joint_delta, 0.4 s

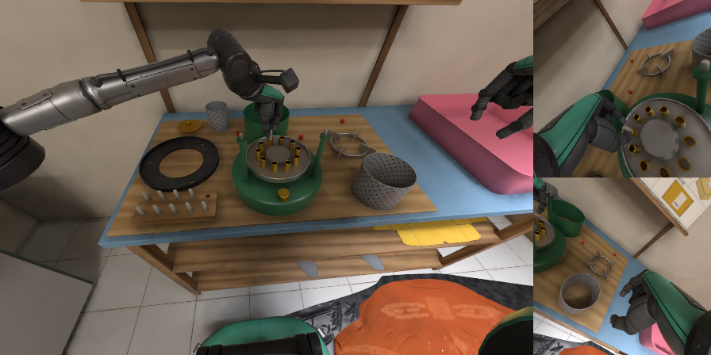R joints -9 74 56 119 82 -94 16, 401 -432 272, -1 0 -100, 100 -1 -1, 24, tips 15 20 125, 15 73 126, 7 43 74, -10 40 66, -21 39 59. L joints 98 21 -84 86 72 -61 32, 572 -66 157, -1 -4 -100, -79 61 -2, 8, tips 15 -31 125, 15 -62 126, 7 -45 64, -11 -42 58, -22 -41 52. Torso joints 221. Base. Head -6 40. Camera 148 -6 449, 66 -8 -75, -10 -100 2

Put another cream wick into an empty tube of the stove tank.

R500500500500500500500499t500500500i500500500m500500500r500500500l500500500 L506499506499506492498504t500502500i500497500m500500506r500501506l501501504 B500500500 E500500
